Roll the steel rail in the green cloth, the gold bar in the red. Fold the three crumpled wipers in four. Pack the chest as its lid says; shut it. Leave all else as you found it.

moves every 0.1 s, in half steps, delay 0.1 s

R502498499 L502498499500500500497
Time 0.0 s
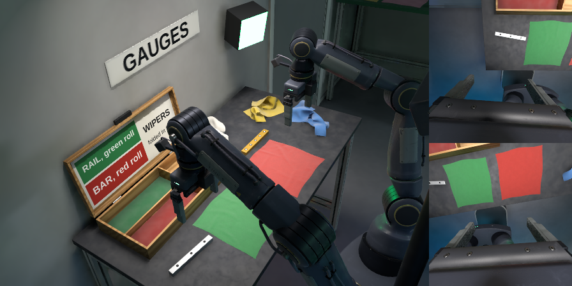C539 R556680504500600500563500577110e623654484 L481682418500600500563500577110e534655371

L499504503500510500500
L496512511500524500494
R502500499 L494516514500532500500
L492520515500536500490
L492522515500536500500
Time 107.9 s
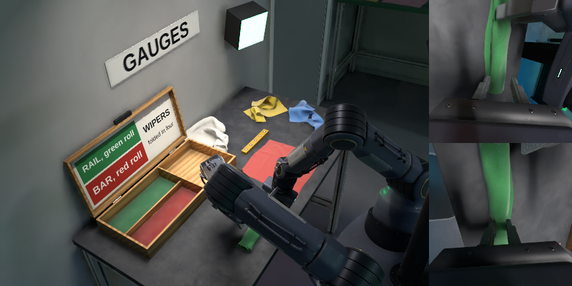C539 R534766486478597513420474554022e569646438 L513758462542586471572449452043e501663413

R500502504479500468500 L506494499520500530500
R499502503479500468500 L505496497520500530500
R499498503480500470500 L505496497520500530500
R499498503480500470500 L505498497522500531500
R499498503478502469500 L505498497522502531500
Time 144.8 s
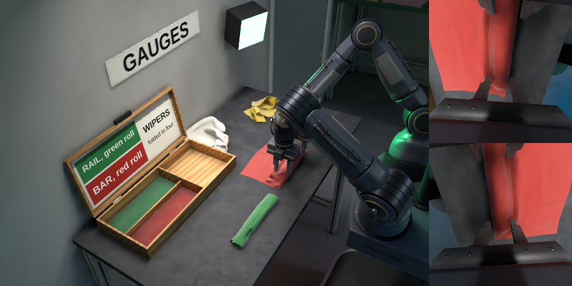C539 R568761556500600500417500556039e619642560 L550762530500600500583500444040e548650472

R502524499 L502524499
R504524498 L501524497
R503520496 L501520497
R502510499 L502510499
R500502500 L502502499
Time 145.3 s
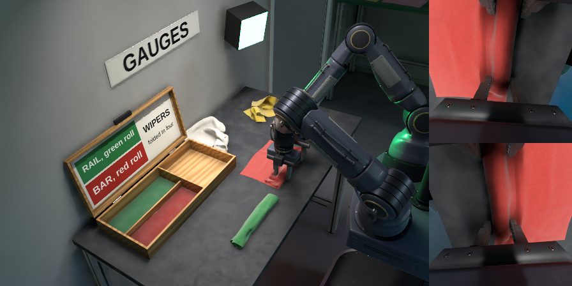C539 R568768556500600500417500556039e615646561 L550768530500600500583500444040e547653475

hold
hold
R502498499500500500468 L502498499500500500468
hold
hold
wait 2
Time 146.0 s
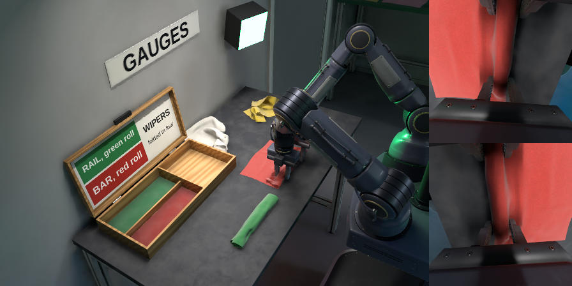C539 R568768556500600500417500556030e614646561 L550768530500600500583500444028e547654475

hold
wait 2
R506498495 L506498495
R512496492 L510496493
R513496491 L513496491
R515498490 L513496491
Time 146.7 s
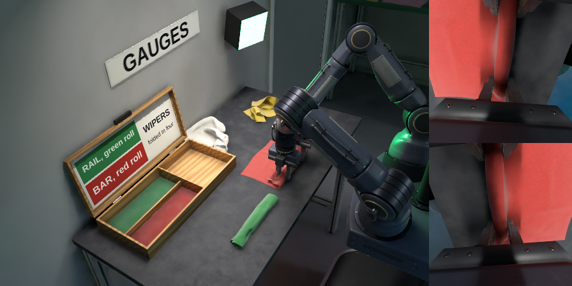C539 R569767555500600500417500556028e615645561 L551767530500600500583500443028e548653474

R515500490 L515500490
R513502491499500498500 L513500491
R506500495494500492500 L506500495495500494500
R501498497488500486500 L502498499488500486500
R498498501486500480500e487528522 L498498501485500479500
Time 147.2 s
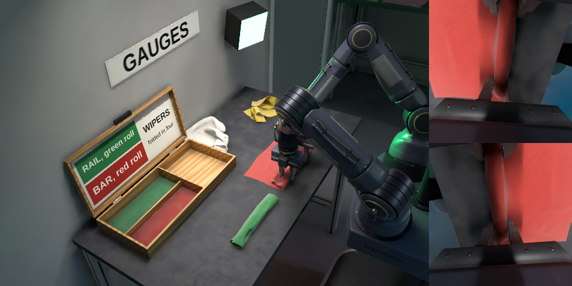C539 R572767553504600497418505556028e616645561 L554767528503600497582496444028e548652474

R498496501484500477500 L498496501484500477500
R500496500483500475500 L498496501483500475500
R498496501482500473500 L498496501482500473500
R498496501481500471500 L498496501481500471500
R498496501479500470500 L498496501480500470500
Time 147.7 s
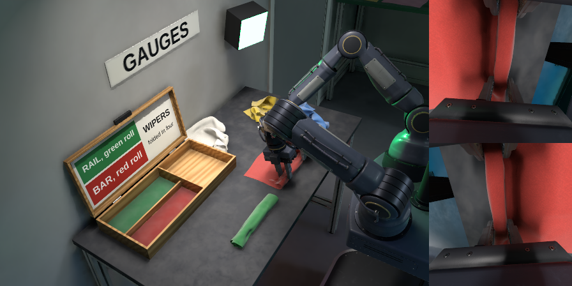C539 R571767554526595482422532554028e611654567 L553767528526595482578468446028e541663476

R498496501479500470500 L498496501480500470500
R496496502481500471500 L498496501481500471500
R496496502481498471500 L498496501482500473500
R498496501481498471500 L497496504482500473500
R498498501483500475500 L497496504480500474500
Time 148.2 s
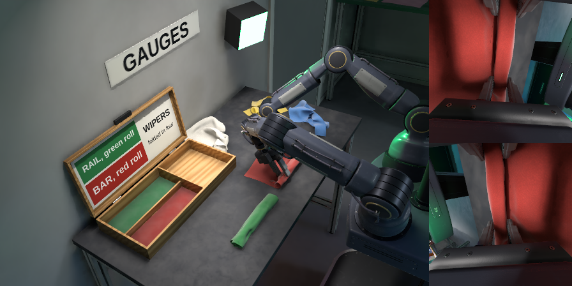C539 R570765555551579465435561544028e603669570 L552765529550579466566439455028e537678482

R498498501484500477500 L498496501483500475500
R498496501485500479500 L498496501486500480500
R498494501488500481500 L498494501487500484510
R500496500493500490500 L500494500492500488508
hold
